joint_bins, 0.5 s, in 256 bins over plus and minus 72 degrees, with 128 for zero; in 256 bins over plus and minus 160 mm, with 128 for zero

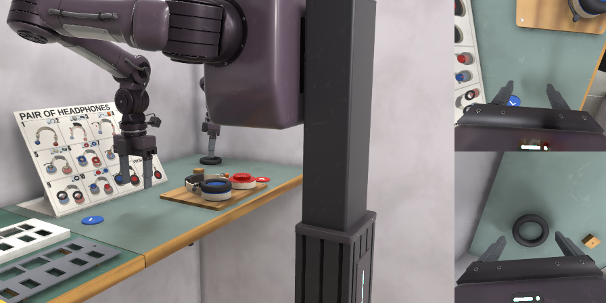R joints 85 41 -121 28 -62 33 50, 594 -525 46, 10 8 -99, -61 79 0, 104. L joints 99 21 -113 108 -68 2 -95, 406 53 87, 0 0 -100, -100 1 0, 70. Torso joints 787. Base. Camera -394 803 375, 55 -81 -20, -83 -56 -1

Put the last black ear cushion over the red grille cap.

122 125 127 122 133 131 129 242 128 128 128 128 128 128 128 161 128 128 128 128
